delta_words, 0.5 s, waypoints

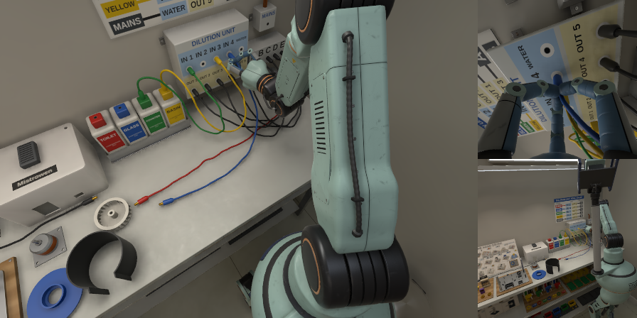R -11 476 689, -58 5 82, -59 67 -46, 0, tips 0 -4 133, 9 5 134, -8 5 134. Base. Head -32 58. Camera 695, 0 85 53, 100 0 0

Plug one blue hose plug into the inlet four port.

R left 10 away 18 tipaway 0 close 1t500508494i486493491m515492489 B500500500
